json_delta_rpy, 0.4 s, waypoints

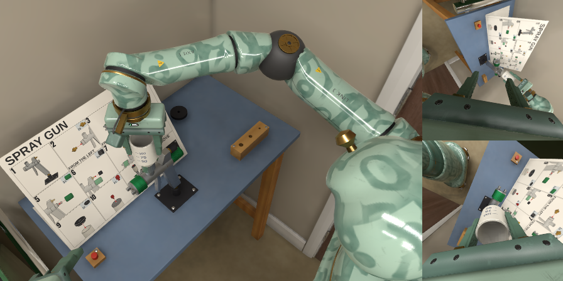R 575 -82 276, 0 -1 -100, 87 49 -1, 53. L 475 195 326, 39 -66 -64, 59 -35 73, 60. Base. Camera 201 260 905, 32 -54 -78, -86 -51 0

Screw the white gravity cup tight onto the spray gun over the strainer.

{"right": {"position": {"x": 1.9, "y": -0.3, "z": -0.6}, "rotation": {"roll": 0.4, "pitch": -0.4, "yaw": -23.2}, "grip": 0.43}, "left": {"position": {"x": 0.4, "y": -0.1, "z": -0.2}}, "base": {"forward": 0.1, "left": 0.1, "turn_left": 0.0}}
